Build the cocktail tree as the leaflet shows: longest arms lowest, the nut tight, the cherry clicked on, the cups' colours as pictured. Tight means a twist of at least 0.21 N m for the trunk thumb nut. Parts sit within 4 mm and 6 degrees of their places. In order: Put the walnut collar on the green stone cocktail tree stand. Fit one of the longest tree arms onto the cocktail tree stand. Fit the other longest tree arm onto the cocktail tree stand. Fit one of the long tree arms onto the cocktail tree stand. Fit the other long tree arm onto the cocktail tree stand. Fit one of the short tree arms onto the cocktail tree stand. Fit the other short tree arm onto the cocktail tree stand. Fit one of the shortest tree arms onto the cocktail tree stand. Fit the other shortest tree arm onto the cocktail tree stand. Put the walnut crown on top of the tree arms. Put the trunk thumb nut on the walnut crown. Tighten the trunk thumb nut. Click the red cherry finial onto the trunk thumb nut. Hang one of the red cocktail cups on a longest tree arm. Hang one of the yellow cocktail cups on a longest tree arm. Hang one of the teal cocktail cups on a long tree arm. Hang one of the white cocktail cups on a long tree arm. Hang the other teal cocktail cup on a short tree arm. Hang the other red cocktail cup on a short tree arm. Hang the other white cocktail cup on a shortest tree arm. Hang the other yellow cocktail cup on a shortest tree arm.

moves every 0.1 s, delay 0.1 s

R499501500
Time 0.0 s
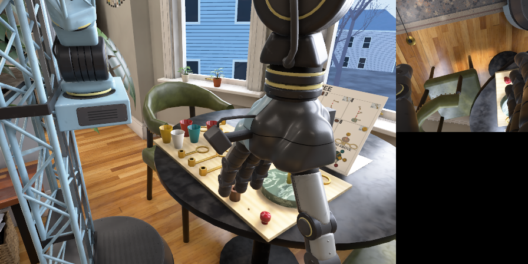C524 R527562317500600499466501594152t500408676i530590678m500590678r470590678e440436373

Ri500503499r500503499
Ri500513494r500513494
Ri500520490r500520490
Ri500528482r500528482
Ri500522485r500522485
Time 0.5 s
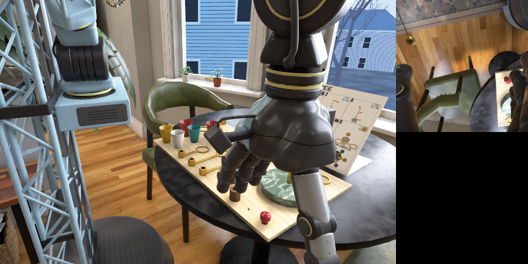C524 R527562317500600499466501594152t500408676i530605671m500590678r470605671e440436374

Ri500515489r500515489
Ri500507494r500507494
hold
Ri500502498r500502498
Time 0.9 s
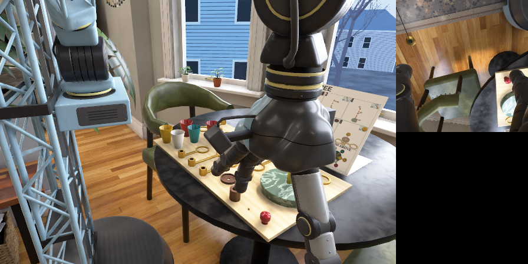C524 R527562317500600499466501594152t500407676i530623659m500590678r470623659e440436374

Ri500503497r500503497
hold
Ri500504496r500504496e511501497
Re512498496
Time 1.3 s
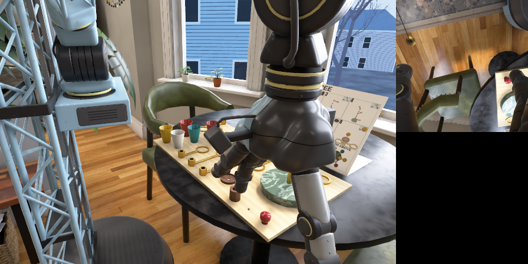C524 R527562317500600499466501594152t500407676i530621660m500590678r470621660e440436374

R499502499i500503497r500503497e513497496
Re513497495
Re513495495
Re514494494
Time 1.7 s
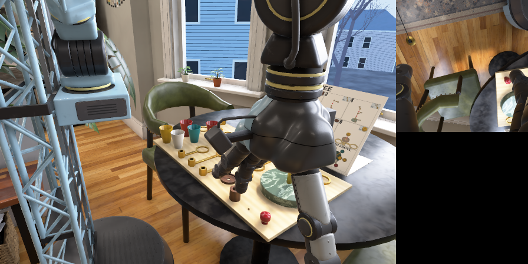C524 R527562317500600499466501594152t500407676i530620661m500590678r470620661e441434372

Ri500503497r500503497e515493494
Re515492494
Re515492493
Ri500503497r500503497e515492493
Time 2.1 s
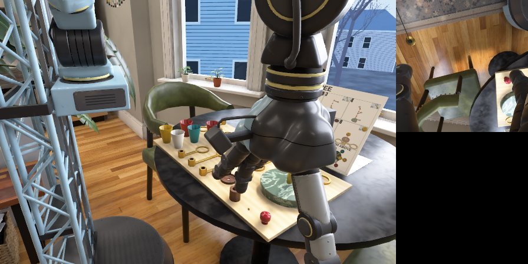C524 R527562317500600499466501594152t500407676i530619662m500590678r470619662e442429369

R498501500e516491494
Ri500503497r500503497e516491494
Ri500503497r500503497e516492493
Re517492494
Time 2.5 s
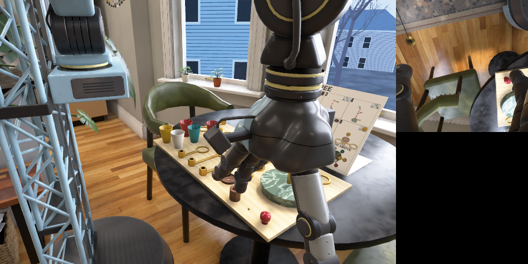C524 R527562317500600499466501594152t500407676i530617664m500590678r470617664e445423365

Re517492494
Re517492494
Ri500506495r500506495e517492494
Re518493494
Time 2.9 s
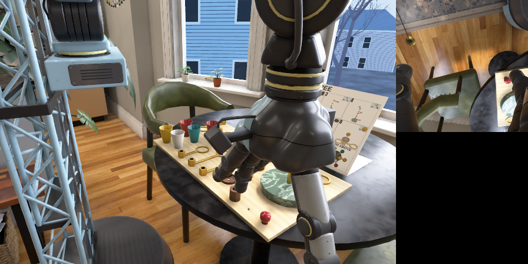C524 R527562317500600499466501594152t500407676i530616665m500590678r470616665e447419363

R499500499e517493495
Ri500505496r500505496e517494496
Ri500505496r500505496e516496497
R499500500i500505496r500505496e516497499
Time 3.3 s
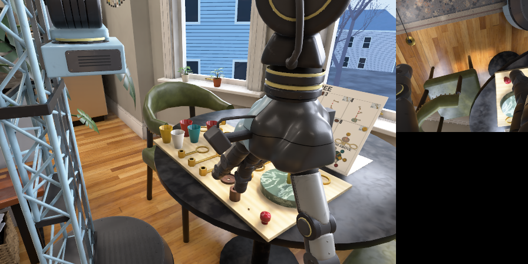C524 R527562317500600499466500594152t500407676i530620661m500590678r470620661e450414359

Ri500504496r500504496e515498499
hold
Re514500500
hold
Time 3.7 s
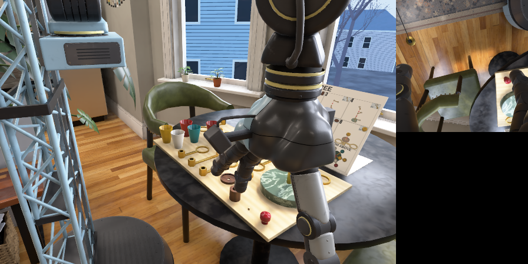C524 R527562317500600499466501594152t500407676i530624657m500590678r470624657e451413358

hold
hold
hold
hold
hold
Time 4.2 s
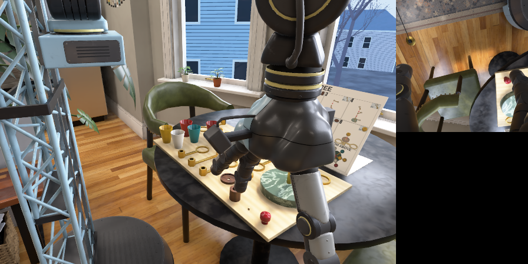C524 R527562317500600499466501594152t500407676i530624657m500590678r470624657e451412358

hold
R499500500
R500500502
R502500504
R503500506501499500500
R504500508
R505501510501499500500
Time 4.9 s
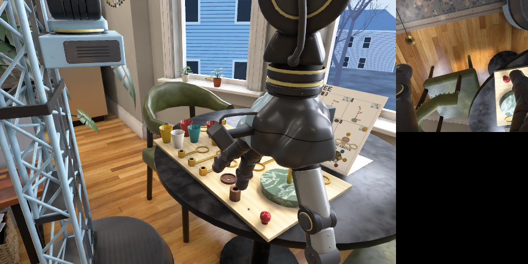C524 R528562320500600500465500594152t500407676i530624657m500590678r470624657e452412359

R506500512501499501500
R507500514501499501500
R508500516501499501500
R508500518501498501500
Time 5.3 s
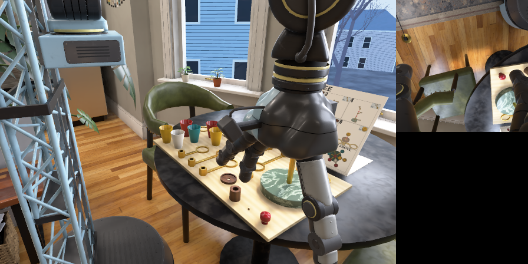C524 R531562326499600501464499593152t500407676i530624657m500590678r470624657e455411361

R509499520502498501500e522501510
R510499522502498501500
R510499524502498501500
R510499526502497501500
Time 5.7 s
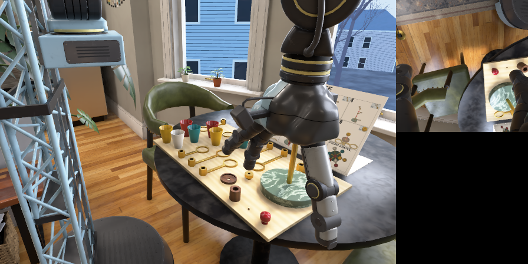C524 R535561334497600503462497592152t500407676i530624657m500590678r470624657e458410364

R510499528502497501500
R511499530502498502500
R512499532502498502500e528500516
R511499534502497502500e528500518
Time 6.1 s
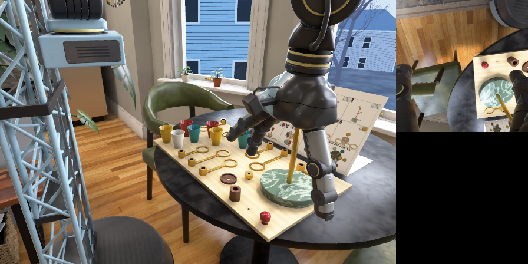C524 R539560346495600505459493591152t500407676i530624657m500590678r470624657e463408368

R509498536502496502500
R509498537502496502500
R508497538502497503500
R508498541502497503500
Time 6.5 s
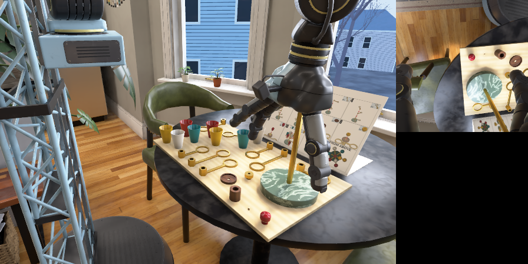C524 R543559362492599507454490588152t500407676i530624657m500590678r470624657e469405375

R507497542502496503500e527501520
R505497543502496503500e527501522
R504497544502496503500e526502522
R502497545502496503500e526502522
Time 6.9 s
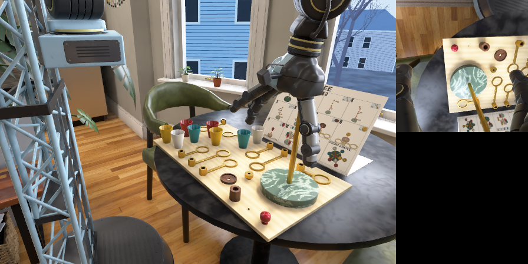C524 R545558380487599508450486586152t500407676i530624657m500590678r470624657e475402383

R500497546502496504500e526502522
R499497547502496504500e525503523
R497497548502496504500e524503524
R496495548502495504500e523503525
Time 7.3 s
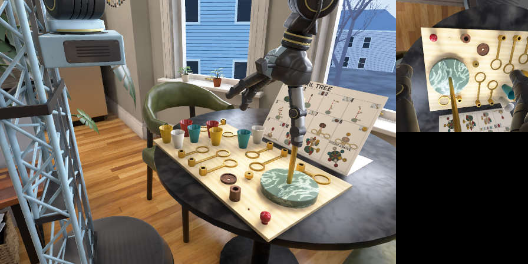C524 R545557400481598509446482582152t500407676i530624657m500590678r470624657e480400392

R493495549502495504500e523503525
R491496548501495505500e523503526
R490495547501495505500e522503527
R490495546500495504500e520502527
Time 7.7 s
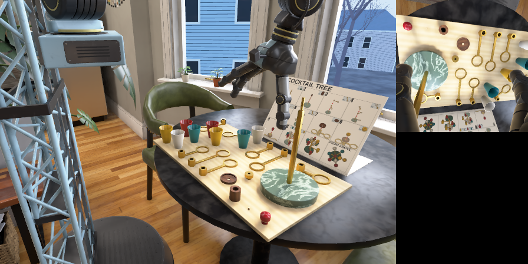C524 R542555421474596509442477578152t500407676i530624657m500590678r470624657e484397403

R488495544500496503500e519502528
R488495542500496502500e518501529
R490495539499496501500e516501529
R491496537499496500500e515502529
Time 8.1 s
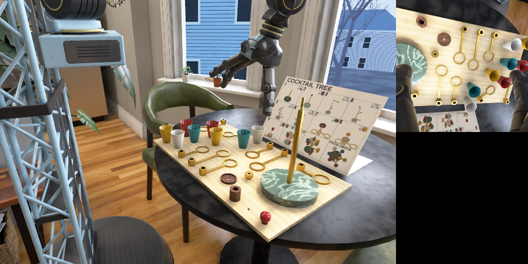C524 R536552441469595506438475574152t500407676i530624657m500590678r470624657e487393415

R491496536499497500500e513501529
R490495534499497499500e512500530
R489495534498497499500e510500529
R489495533498497499500e509501529
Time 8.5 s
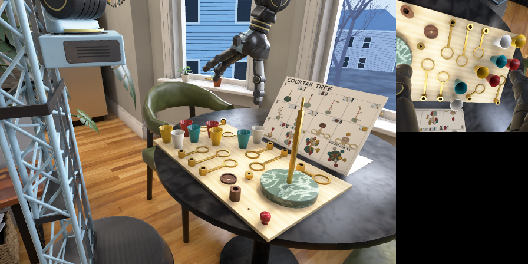C524 R532550458470595502433478571152t500407676i530624657m500590678r470624657e487388431

R488495532499497499500e508500529
R486495532499497499500e507500529
R486495531499497498500e505500528
R485496531499497498500e504500528
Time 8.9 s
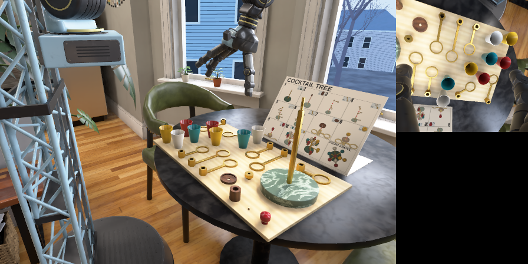C524 R527548471471596498430480569152t500407676i530624657m500590678r470624657e485385440

R485495529499497498500e504500527
R484496528499497498500e503500526
R483496528499497497500e501500525
R482495527499497497500e500500524
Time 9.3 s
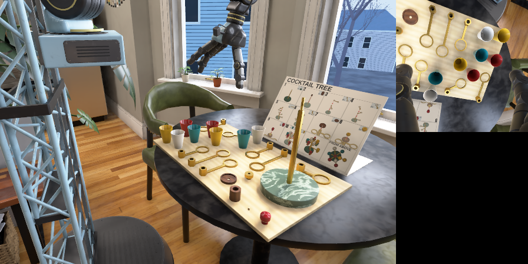C524 R520546483475597495427484566152t500407676i530624657m500590678r470624657e481381451

R482495526499497498500e500500524
R482495525500498498500e499501523
R481496524500498498500e499501521
R481496523500497497500e498500520
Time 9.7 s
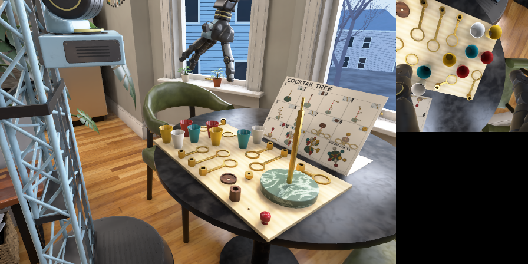C524 R512544495479597493424488564152t500407676i530624657m500590678r470624657e474378460

R480496521500497497500e498500520
R480496520500498498500e497501519
R479496519500498498500e497501517
R479496519500498498500e497501516
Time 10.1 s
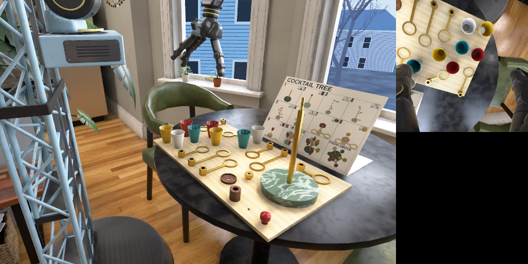C524 R503542505483598492421492561152t500407676i530624657m500590678r470624657e465374469

R480496518501498498500e496500516
R480497516501498498500
R480497514501498498500
R481496513501498498500e495500513
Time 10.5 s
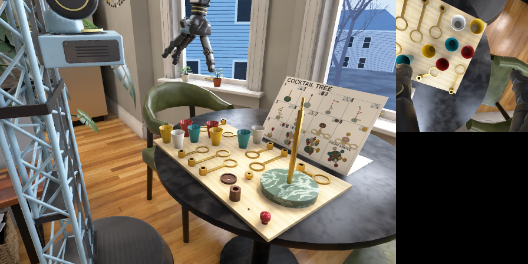C524 R494540514487599492419494558152t500407676i530624657m500590678r470624657e459371474

R482497511501498498500e494500515
R483497510501498498500e494500514
R484497508501498498500e493500513
R485497506502498499500e492500514
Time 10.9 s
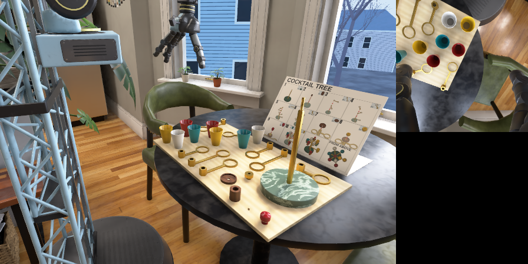C524 R484538520491599492417497555152t500407676i530624657m500590678r470624657e452369476

R486498504502498499500
R488498502502499499500
R489498501502499499500
R485497505501498499500e487500518
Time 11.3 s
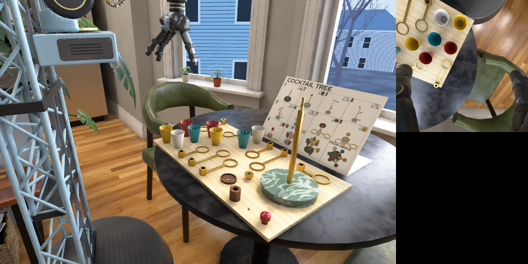C524 R478537523494600493416498554152t500407676i530624657m500590678r470624657e449368476

R482497508501498499500e486500519
R481497508501499499500e487500517
R482498506501499498500e490500516
R484498505e492501515
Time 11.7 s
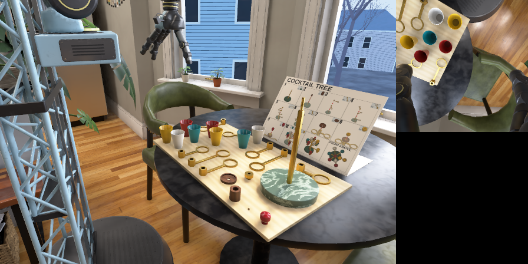C524 R471536526495600495415499552152t500407676i530624657m500590678r470624657e442366478

R486498503502498499500e493501514
R489498501e493501513
R491498499502499500500e493502514
R490499500
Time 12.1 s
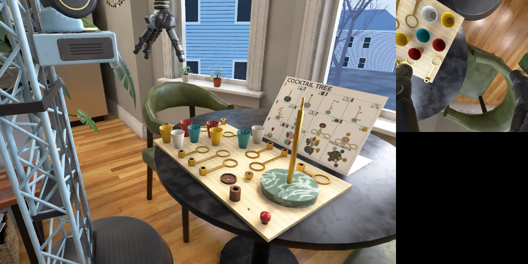C524 R464535529498600497413500550152t500407676i530624657m500590678r470624657e436364477

R489499502501499500500
R490499502501499499500
R492498501
R493499499501499500500
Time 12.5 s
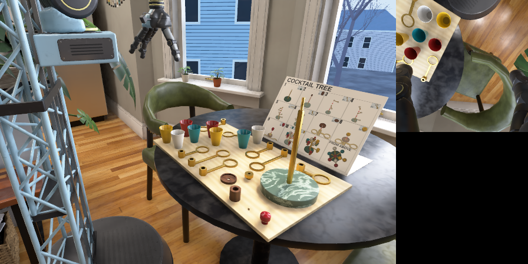C524 R459535530499600498413500549152t500407676i530624657m500590678r470624657e433364476

R494499500
R494499500501499500500
R494499500
R495500499501500500500e498503518
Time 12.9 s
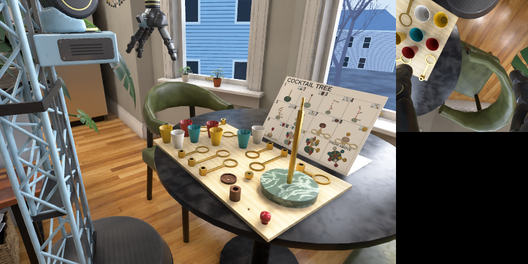C524 R456534531500600499412501548152t500407676i530624657m500590678r470624657e431363475

R497500499
R498500499
R499500498501499500500
R499500498
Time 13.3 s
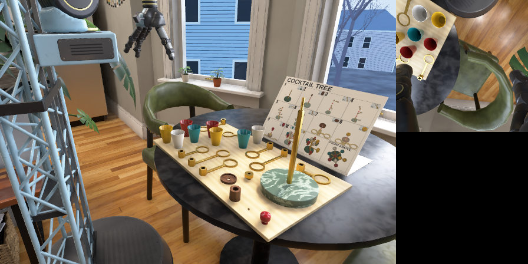C524 R454534531500600499412501548152t500407676i530624657m500590678r470624657e429363476

hold
hold
hold
hold
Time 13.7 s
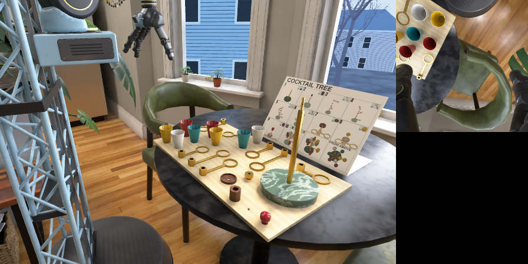C524 R453534531501600500412501548152t500407676i530624657m500590678r470624657e429363475

hold
hold
R502500497
R502500496
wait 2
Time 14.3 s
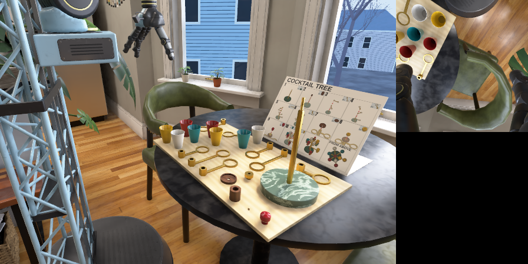C524 R454534531501600500412500548152t500407676i530624657m500590678r470624657e429363475

hold
B500500498
B500500494
B500500488
B500500482
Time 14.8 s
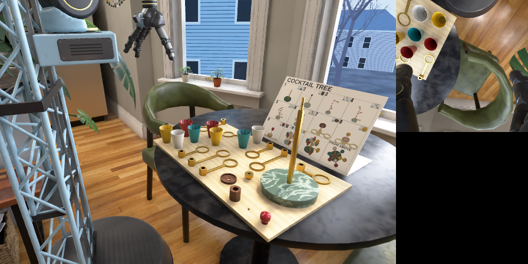C524 R455534530501600500413501549152t500407676i530624657m500590678r470624657e429363475

B500500476
R502500497 B500500470
B500500464
B500500459
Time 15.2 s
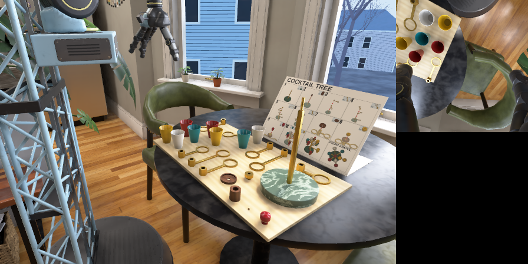C524 R461534525501600500417501555152t500407676i530624657m500590678r470624657e431363472

B500500455
B500500450
B500500445
B500500440
